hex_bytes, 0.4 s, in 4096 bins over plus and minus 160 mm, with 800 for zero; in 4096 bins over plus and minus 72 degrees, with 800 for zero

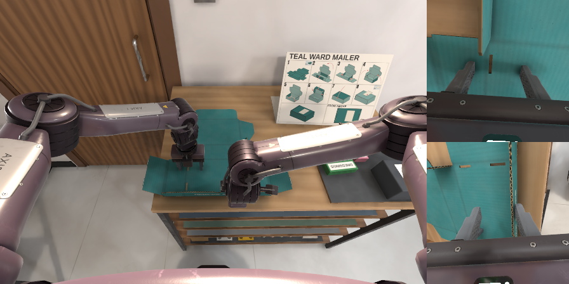R 65 608 284, 0 89 45, 0 45 -89, 51. L -87 673 390, 0 100 1, 100 0 1, 70. Base. Head 0 53. Camera 688, 0 80 61, 100 0 0

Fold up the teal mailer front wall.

80767597A77B7FD7FF8AC8008008008008008005D6800800800800800
